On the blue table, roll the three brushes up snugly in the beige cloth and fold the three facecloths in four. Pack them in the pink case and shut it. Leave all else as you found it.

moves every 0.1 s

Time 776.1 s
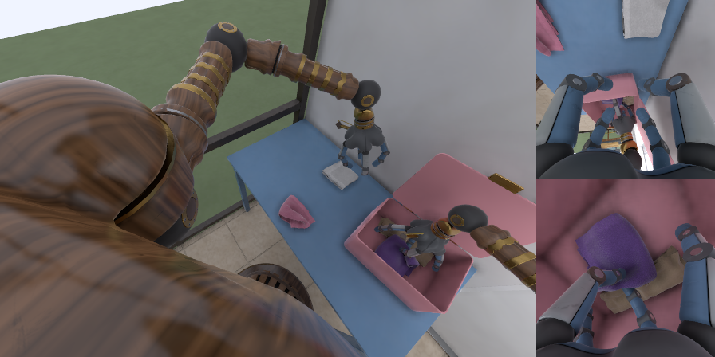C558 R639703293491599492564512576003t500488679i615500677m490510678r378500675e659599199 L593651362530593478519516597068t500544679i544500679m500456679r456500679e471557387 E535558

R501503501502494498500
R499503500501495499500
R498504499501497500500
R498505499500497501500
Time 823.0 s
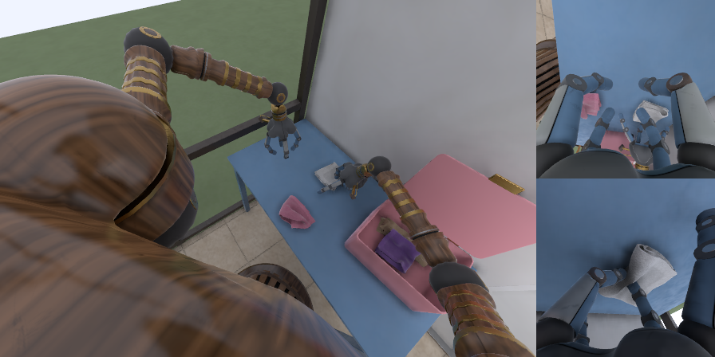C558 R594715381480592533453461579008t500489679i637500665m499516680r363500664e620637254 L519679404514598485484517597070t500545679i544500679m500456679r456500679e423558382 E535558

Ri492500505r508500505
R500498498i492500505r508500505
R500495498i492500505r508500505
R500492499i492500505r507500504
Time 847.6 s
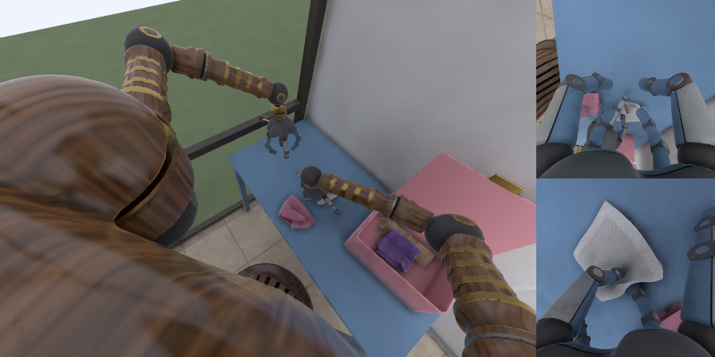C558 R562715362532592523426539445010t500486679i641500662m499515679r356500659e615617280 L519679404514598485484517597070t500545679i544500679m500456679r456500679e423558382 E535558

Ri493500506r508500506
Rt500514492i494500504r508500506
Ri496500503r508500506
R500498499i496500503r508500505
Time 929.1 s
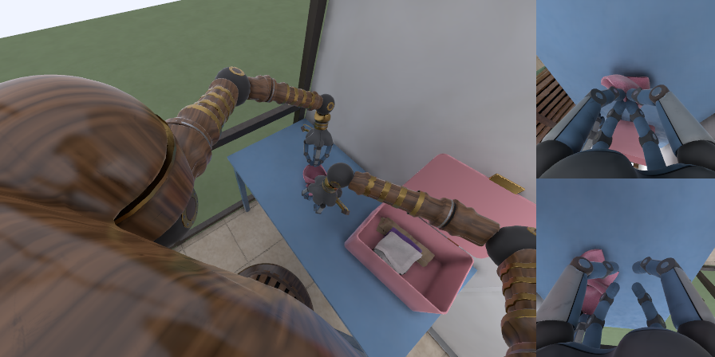C558 R555696344497598517402494517042t500469679i530500679m500531679r470500679e636604268 L559693394499592460517540590008t500516678i513500680m499489679r489499680e472582384 E535558

L500497498
hold
hold
R500501503500494498500
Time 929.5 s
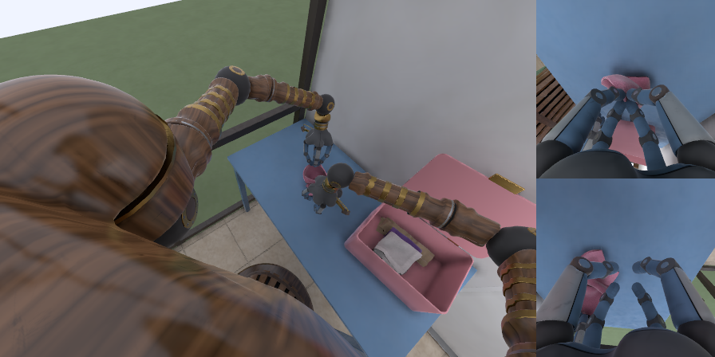C558 R555696344497598517402494517042t500469679i530500679m500531679r470500679e636604268 L559693394499592460517540590008t500516678i513500680m499489679r489499680e472582384 E535558

R499503506499488497500
R498503507498485497500
R498503507499485497500
R499503507499485496500
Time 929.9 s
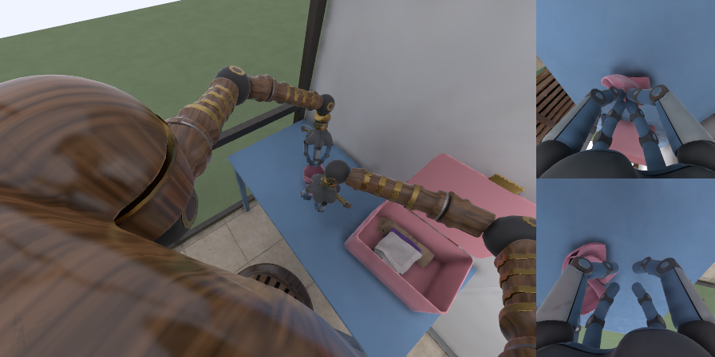C558 R555698348498599515400499496042t500469679i530500679m500531679r470500679e634601273 L559693394499592460517540590008t500516678i513500680m499489679r489499680e472582384 E535558

R499503506499485496500
R499503506499486497500
R499503507499486497500e491492514
R499503507499485496500
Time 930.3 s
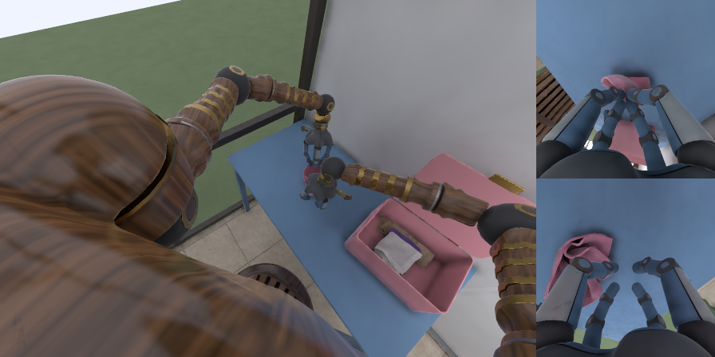C558 R554701351501599513403504474042t500469679i530500679m500531679r470500679e630596279 L559692394499592460517540590008t500516678i513500680m499489679r489499680e472582384 E535558

R499503507499485496500
R499504506499485497500
R499505506499486497500
R499506506498486498500
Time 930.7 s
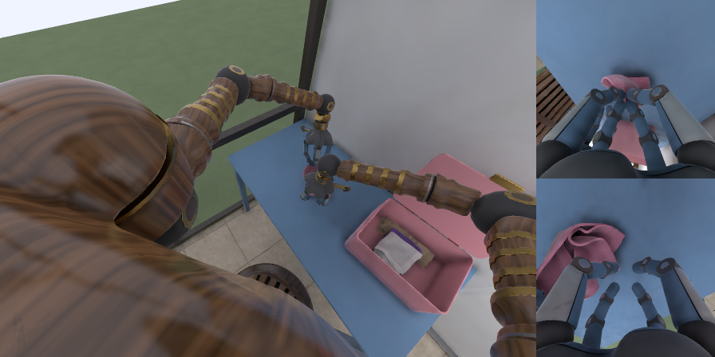C558 R554703355503599511412508453042t500469679i530500679m500531679r470500679e626594285 L559692393499592460517540590008t500516678i513500680m499489679r489499680e472582384 E535558

R499507507498485498500
R500508508498485498500
R500508507498485498500
R500507506498485498500
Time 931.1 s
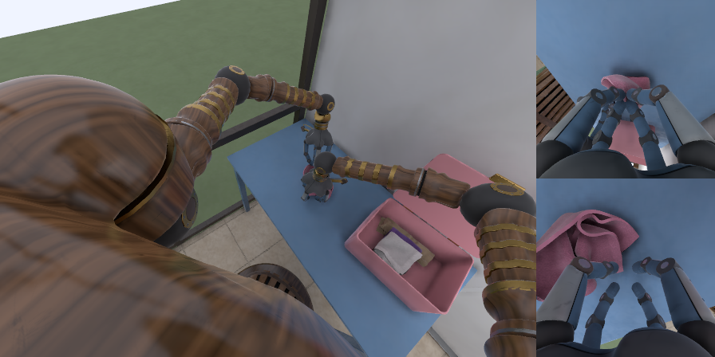C558 R554707358504600508426508433042t500469679i530500679m500531679r470500679e622593289 L559692393499592460517540590008t500516678i513500680m499489679r489499680e472582384 E535558

R500507506498487498500
R500503504499492498500
hold
R500498498
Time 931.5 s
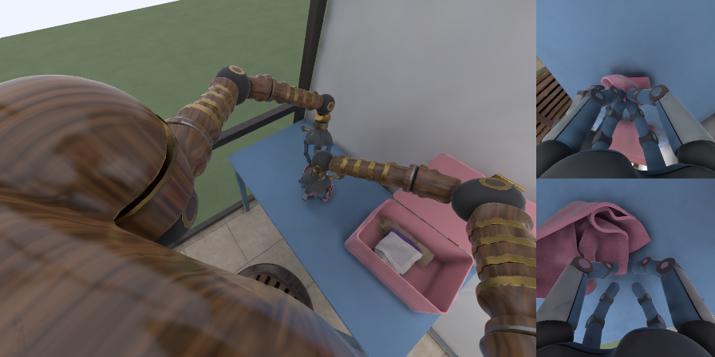C559 R554710360506600506436508424042t500469679i530500679m500531679r470500679e619592291 L559692393499592460517540590008t500516678i513500680m499489679r489499680e472582384 E535558

hold
hold
hold
R500500499 L501500502498500500500
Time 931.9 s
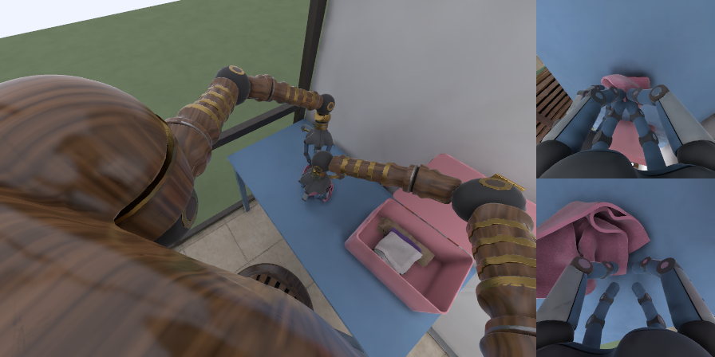C558 R554710360506600506435509424042t500469679i530500679m500531679r470500679e619593291 L559692393499592460517540590008t500516678i513500680m499489679r489499680e472582384 E535558

R500503500 L501501505496500500500
R500504500 L501502506495500500500
R500504500 L502503505495500500500
R499503500 L502503505496500500500
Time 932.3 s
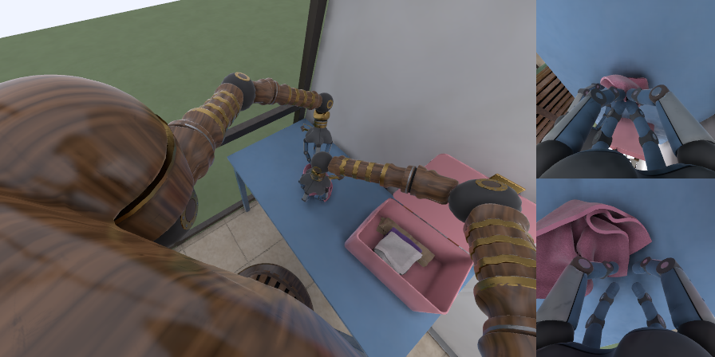C559 R554712361506600506435509424042t500469679i530500679m500531679r470500679e618594291 L560694396499588453517546587008t500516678i513500680m499489679r489499680e477587382 E535558

R499503499 L501501504496500500500
L500500502
hold
R500498499
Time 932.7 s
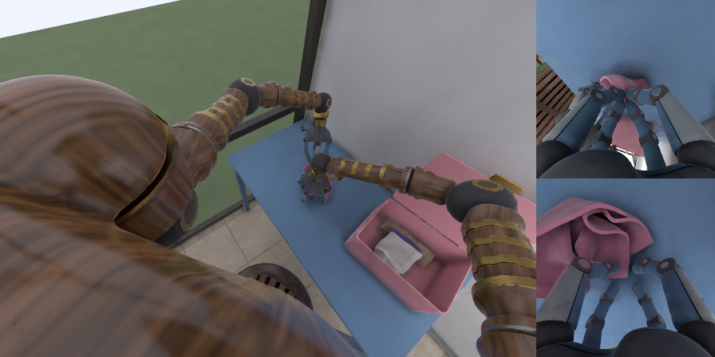C559 R554713361506600506435509424042t500469679i530500679m500531679r470500679e617595292 L560695398499587450517549585008t500516678i514500680m499489679r489499680e480589380 E535558

hold
hold
R500501498
R500504498
R500505499
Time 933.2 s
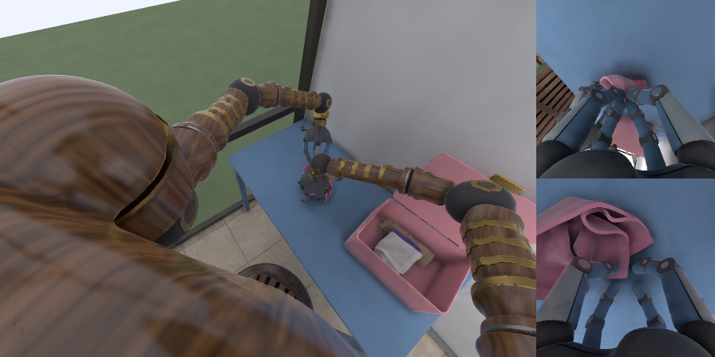C558 R553715361506600506435509424042t500469679i530500679m500531679r470500679e617595292 L560695398499587450517549585008t500516678i514500680m499489679r489499680e480589380 E535558

R501504499 L500497498
R501502499
R500501498
hold
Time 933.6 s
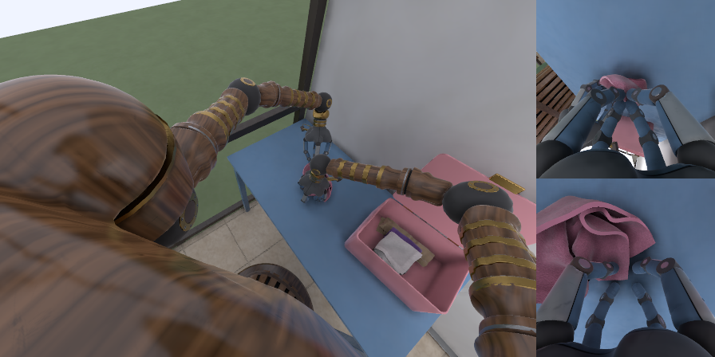C558 R554716361506600507435509424042t500470678i530500679m500531679r470500679e616596292 L560695398499587450517549585008t500516678i514500680m499489679r489499680e480589381 E535558

Rt500499501
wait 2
R501501499t500504500i496500500m500496500r505500500
R502501500
R502501500t500504500i495500500m500496500r505500500
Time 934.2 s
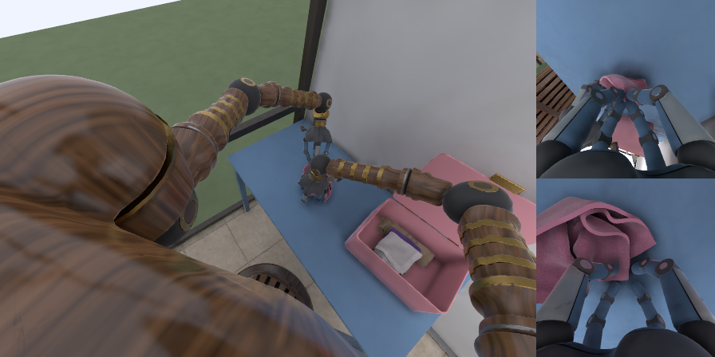C558 R554716362506600507435509424036t500472678i528500679m500528679r473500679e616596292 L560695398499587450517549585008t500516678i514500680m499489679r489499680e480589381 E535558

R502501500t500498501i495500500m500496500r505500500
Ri495500500m500496500r505500500
R502500500t500496501i495500500m500495500r506500500
Ri495500500m500495500r506500500
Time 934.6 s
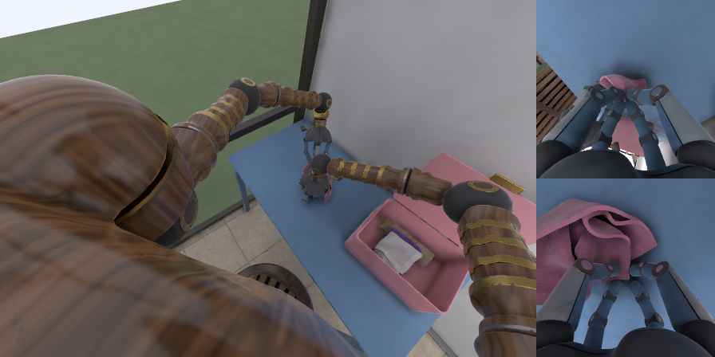C558 R555716362506600507435509424030t500474678i522500679m500524679r478500679e616596292 L560695398499587450517549585008t500516678i514500680m499489679r489499680e480589381 E535558

R503501501i495500500m500495500r506500499
R503500501i494500500m500495500r506500500
R503500501i494500500m500495500r506500500
R503500501i494500500m500495500r506500500
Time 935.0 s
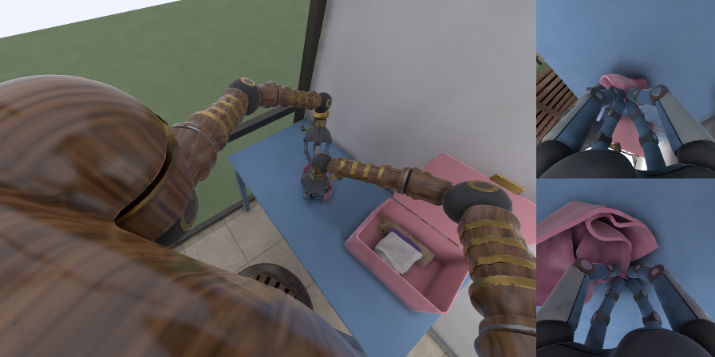C558 R555716363506600507435509424024t500474677i516500680m500518679r485500680e616596292 L560695398499587450517549585008t500516678i514500680m499489679r489499680e480589381 E535558

R503500501i494500499m500495500r507500499
R504500501i493500499m500495500r507500499
R503500501i493500499m500494499r507500500
Ri492500500m500494500r508500501
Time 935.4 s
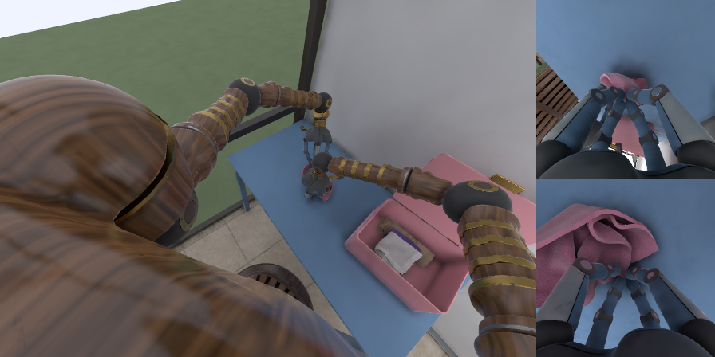C558 R556716364506600507435509424020t500474677i512500681m500513680r490501681e616596292 L560695398499587450517549585008t500516678i514500680m499489679r489499680e480589381 E535558

Ri497500498m500493499r505499500
R502502499m500491500r502499497
Rm499490499
Rt500501500i491500496m498491497r506500497
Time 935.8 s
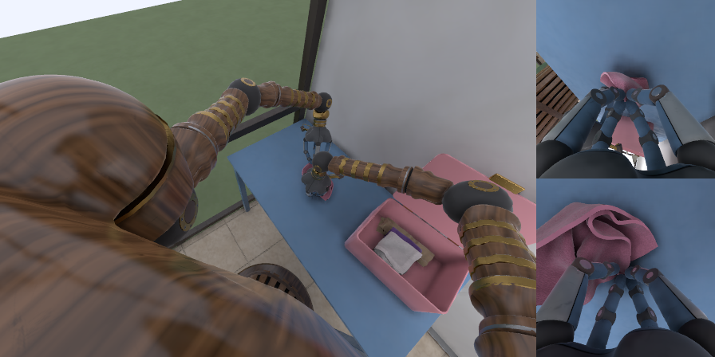C558 R556715364505600507436509424019t500472678i513499681m501510682r492498682e616596292 L560695398499587450517549585008t500516678i514500680m499489679r489499680e480589381 E535558

Rt500504498i487502494m499490492r513503495
Rt500507497i483502491m499486489r518503492
Rr518504491
Ri486503492
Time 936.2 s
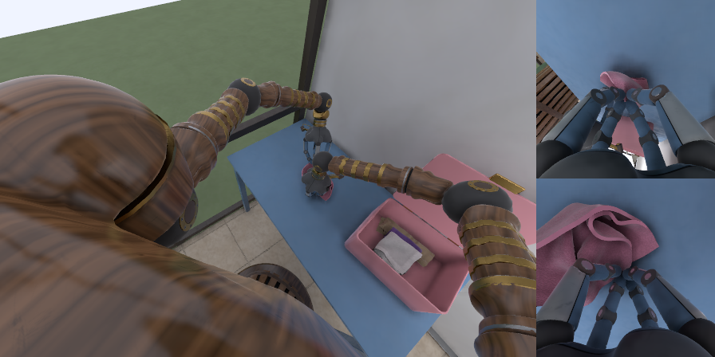C558 R556716364505600507436509424013t500477676i509497680m500509681r495496682e616596292 L560695398499587450517549585008t500516678i514500680m499489679r489499680e480589381 E535558

hold
hold
R501498498
R501494497
R501491497
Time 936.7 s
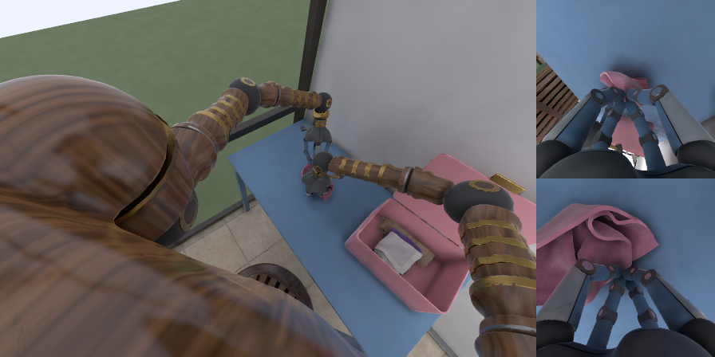C558 R556715364506600507436509424012t500478676i509497679m500509680r495495682e617595292 L560695398499587450517549585008t500516678i514500680m499489679r489499680e480589381 E535558

R501489497
R500489496
R499489496
R499487495501497501500
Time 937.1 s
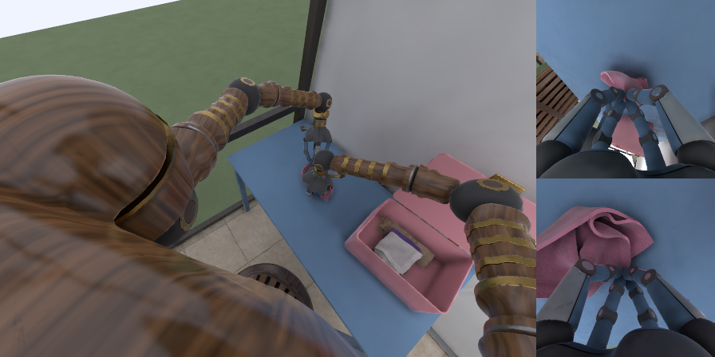C558 R556711363506600507435509424012t500478676i509497679m500509680r494495682e618593291 L560695398499587450517549585008t500516678i514500680m499489679r489499680e480589381 E535558

R500485492501495501500
R501485491501495501500t500499503i494503501m500492499r504505498
R500485491501495501500i493503500
R500484491501495501500t500500503i492503499
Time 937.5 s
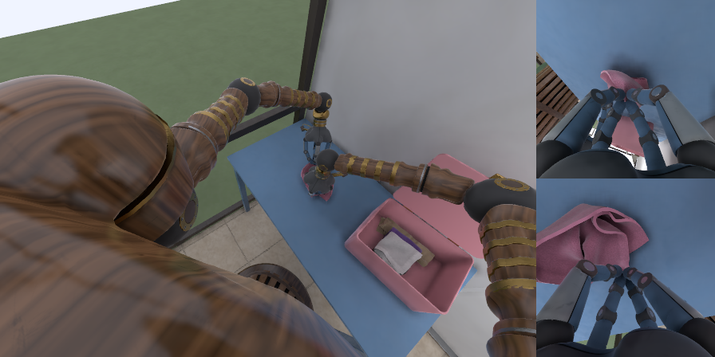C558 R556705360504600509441509420014t500477678i509497683m499510683r493496682e623589289 L560695398499587450517549585008t500516678i514500680m499489679r489499680e480589381 E535558

R501485491501495501500t500504501
R500491494t500505500m501491496
R500496497500499500500t500506500i497503496m501495495r502504496
Rt500506500
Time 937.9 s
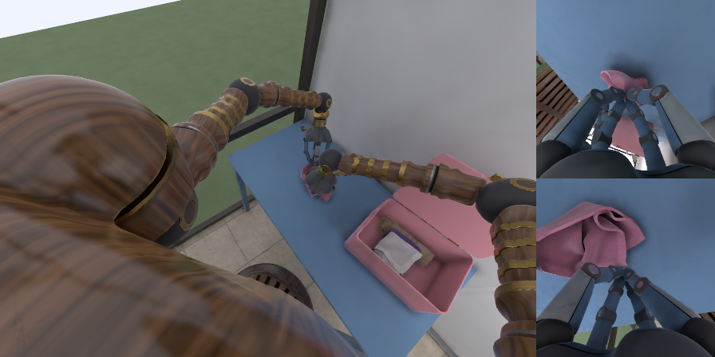C558 R556701358503599510445510417010t500481679i508498683m499511683r492496682e626587288 L560695398499587450517549585008t500516678i514500680m499489679r489499680e480589381 E535558

Rt500507499i500502496m501497495r500504496
R500499499t500500499i509501497m501506496r492503498
R499500499500501500500t500492500i513501498m501510497r486502499
R499501499500502500500t500484502i520501502m500519501r480501502
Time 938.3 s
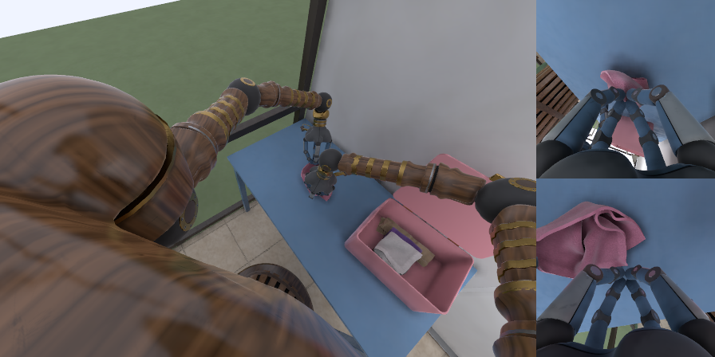C558 R556701358503599510445510417011t500484679i512500679m500514679r488500679e625587288 L560695398499587450517549585008t500516678i514500680m499489679r489499680e480589381 E535558

R499501499500503500500t500484499i519500500m500518500r481500500
R499501499t500490499i513500500
R499501499499502499500
R499501498499502499500
